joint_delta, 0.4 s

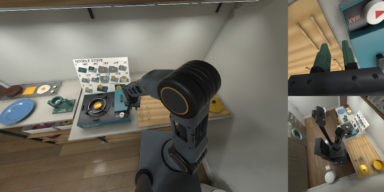R joints -45 17 124 1 40 -135, 316 263 128, -1 1 -100, 1 100 1, 27. Torso joints 478. Base. Camera 11 172 715, 57 4 -82, 7 -100 0

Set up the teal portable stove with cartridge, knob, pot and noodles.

R695490525499481595497
